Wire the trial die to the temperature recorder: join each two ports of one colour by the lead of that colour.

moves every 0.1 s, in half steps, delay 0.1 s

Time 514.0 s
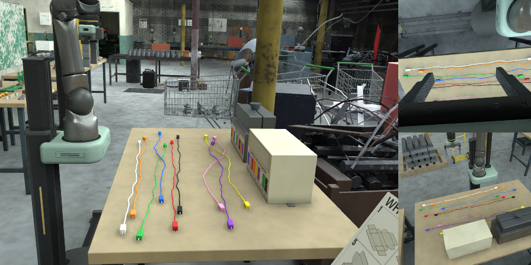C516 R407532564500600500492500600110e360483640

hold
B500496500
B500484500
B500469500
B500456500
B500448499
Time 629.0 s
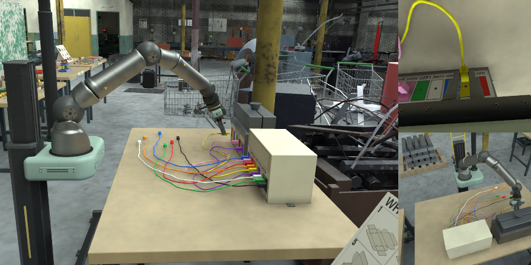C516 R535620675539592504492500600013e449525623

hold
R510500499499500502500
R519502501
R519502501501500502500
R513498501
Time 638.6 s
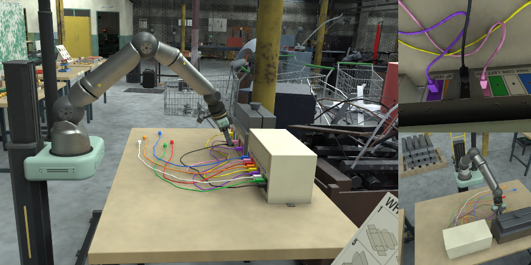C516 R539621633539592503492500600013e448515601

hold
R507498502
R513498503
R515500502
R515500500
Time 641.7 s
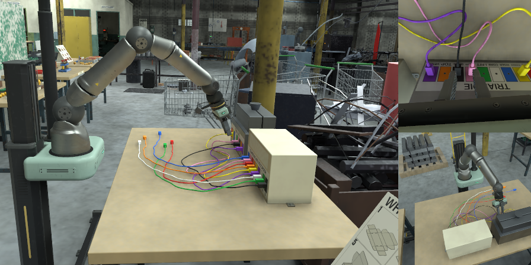C516 R532609639538592511471500596027e441507594

R421496544501450502500
R421498544500450500500
R421502544500450500500
R423504543501452502500
R423506545501452502500
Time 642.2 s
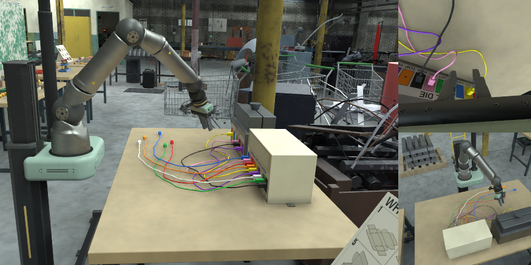C516 R510608651528592527429500571027e436503586

R421508546500450500500
R423512543500450500500
R422516542501452502500e519516476
R424524541501452502500
R429530538500454500500
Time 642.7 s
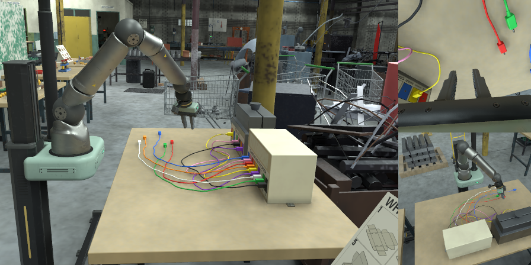C516 R488611663512592537405500531027e439506581

R437534534500460500500
R444532530501472502500
R456524522501484502500
R469516515500492500500
R483508507
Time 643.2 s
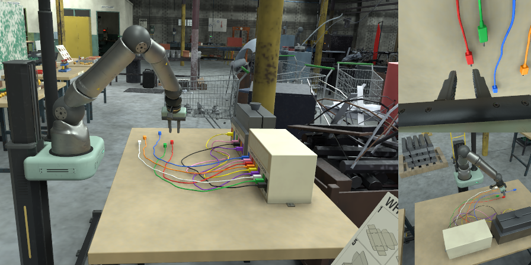C516 R473619671501592539400500503027e444509583

R495502503
hold
hold
hold
R501508504500498500500
R502518506500494500500
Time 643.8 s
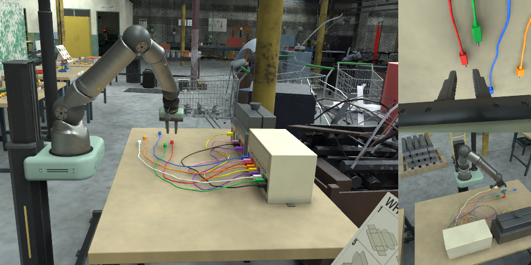C516 R471620672501592539400500502027e444510584

R502532506500488500500
R501540502500486500500
R501540502500490500500
R500534500
R500524500
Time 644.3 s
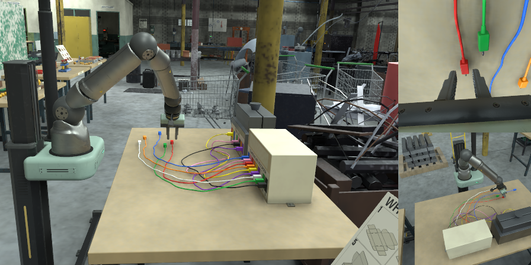C516 R472630673497592539400500493027e451517586

R500514500
hold
hold
R500500500500500500472
hold
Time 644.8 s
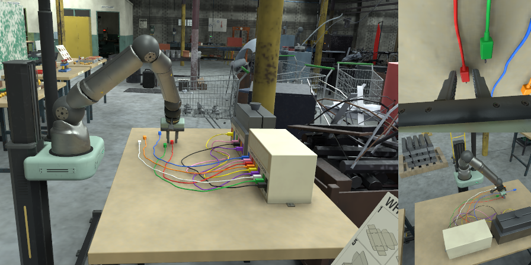C516 R472632673497592539400500493027e451517587

hold
hold
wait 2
R502488499
R506472500500502500500
R511450501500512500500
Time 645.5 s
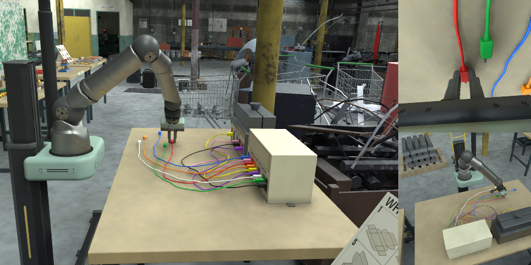C516 R472630673497592539400500493013e450516586

R515436502500524500500
R530438504500538500500
R550452509500548500500
R561466513500550500500
R568476513500550500500
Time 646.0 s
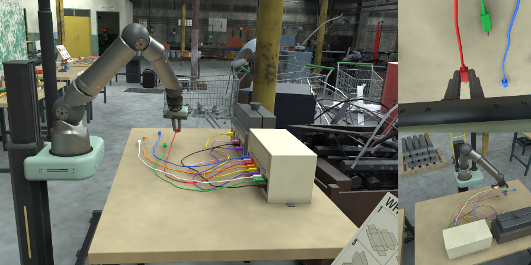C516 R481616675510592538403500526013e440506591

R572482512500550500500
R573488511500552500500
R573492511499552498500e496506555
R574494513499550498500
R576498513499552498500
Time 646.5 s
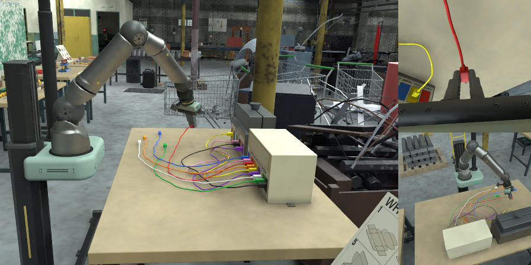C516 R501612678526592528427500568013e438506606

R573500511499552498500
R572502512500550500500
R573502511500550500500
R573506511499550498500
R567512511499546498500
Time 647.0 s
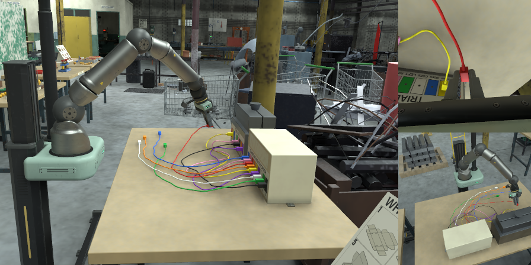C516 R522612681536592512468500595013e442516623

R556526508500534500500
R545538505500522500500
R530534504500512500500
R517522502
R506510500
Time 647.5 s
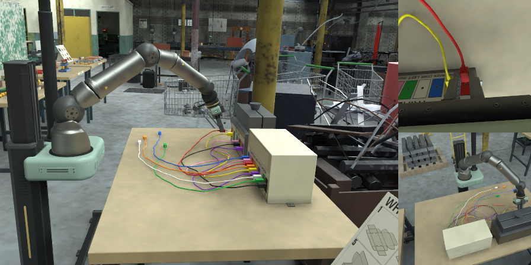C516 R534619683538592503492500600013e448528630

R502504499
hold
hold
R506502500
R515502500501500502500
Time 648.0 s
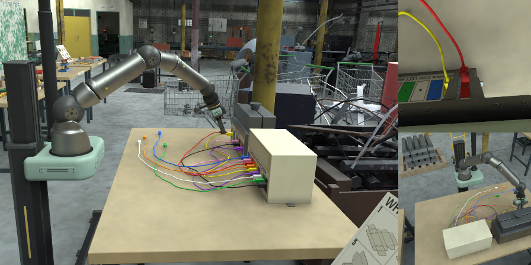C516 R535620683538592503492500600013e448529630

R518502499
R516500500
R513498503
R515500502
R519500501
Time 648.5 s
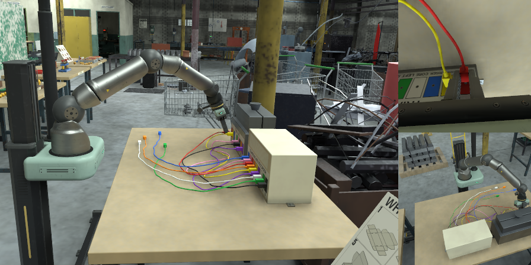C516 R540620683537593503492500600013e451533630

R519502501
R519502501
R521502503
R517502502
hold
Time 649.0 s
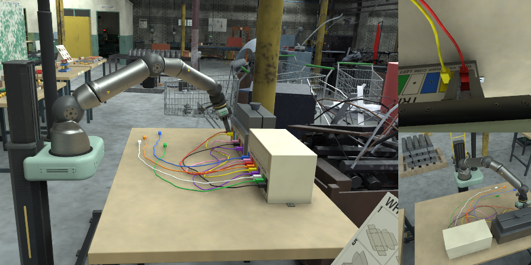C516 R542620683536593503492500600013e453536631

hold
R506502500
R498502501
R496502499
hold
hold
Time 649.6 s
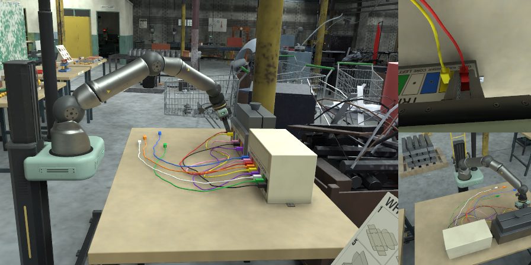C516 R542620683538592504492499600013e452534631

R496500499498500501510
R496500499498500501509
hold
hold
R500498500
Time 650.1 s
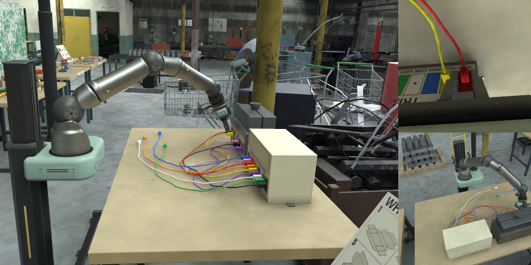C516 R541620683538592503492500600022e451534631

R498488501
R492474500501498502505
R476456496500492500500
R458446490500484500500
R438456484500468500500
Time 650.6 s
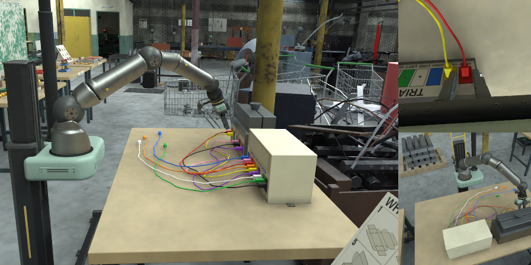C516 R536611683538592505485500599027e447525627

R425478476500456500500
R419490474500450500500e473434429
R415494475500450500500e476446426
R417498475501450502500e479456429
R417500475501448502500
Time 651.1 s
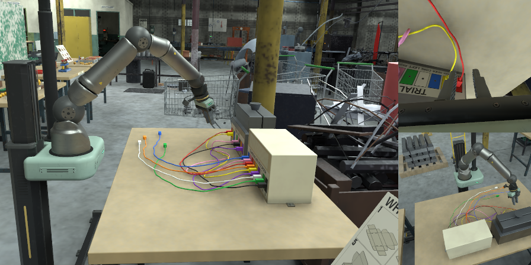C516 R514608676532592522443500582027e439508609

R419502474500448500500
R419504474500450500500
R419508474501450502500
R419510474501450502500
R419516474501450502500
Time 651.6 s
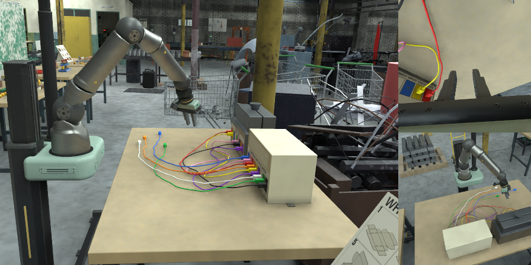C516 R491609668518592534411501546027e435502591

R421520476501450502500
R425526476501450502500
R430532479501454502500
R437532482500464500500
R446530483500474500500
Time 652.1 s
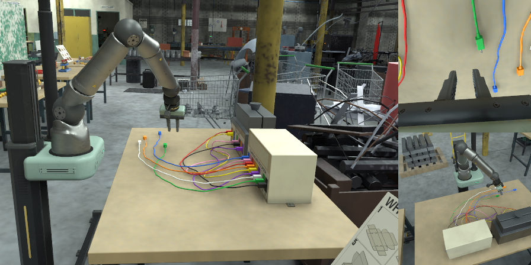C516 R470617662502592539400501504027e437504578

R460522488501486502500
R475514492
R487506497500500500500
hold
hold
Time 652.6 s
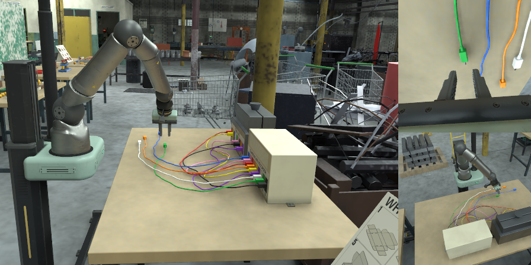C516 R464620661499592539400500497027e437505577

hold
R501508496500498500500
R502518491500496500500
R502530493500492500500
R499540498500488500500
R500542500
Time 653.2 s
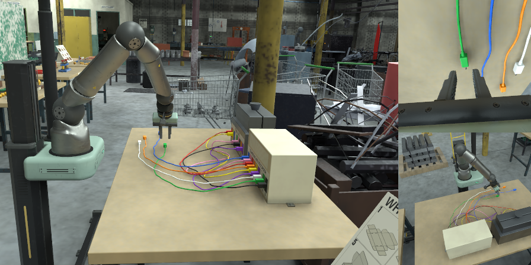C516 R464625659497592539400500493027e442509576

R500534500
R500522500
R500514500
R500506500
R500502500
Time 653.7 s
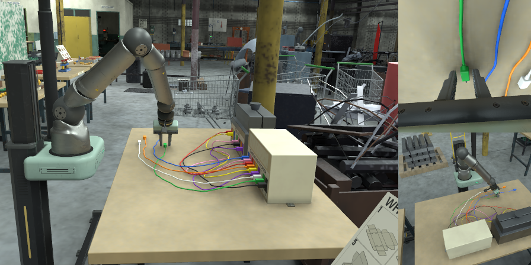C516 R464632659496592539400500490027e445512579

R500500500500500500472
R500500500
hold
hold
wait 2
R502486499
